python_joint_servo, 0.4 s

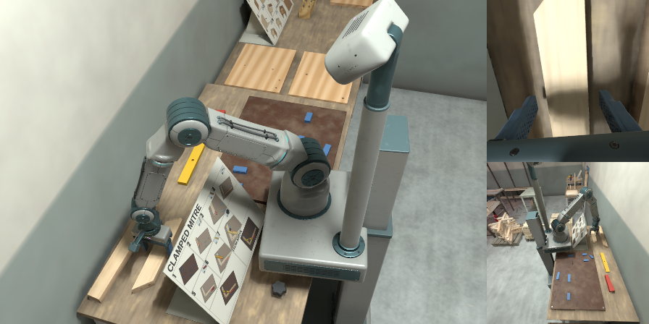R joints -22 48 -3 110 5 23 112, 509 156 42, 0 0 -100, 99 -13 0, 76. Torso joints 614. Base. Camera 33 915 1346, 15 -66 -74, -99 -16 -5
arm.servo_j([-0.380, 0.830, -0.055, 1.919, 0.095, 0.394, 1.961])
arm.gripper.move(0.076)
torso.move(0.614)
base.move(0.000, 0.000, 0.000)

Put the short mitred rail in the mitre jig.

arm.servo_j([-0.381, 0.880, -0.054, 1.903, 0.101, 0.358, 1.957])
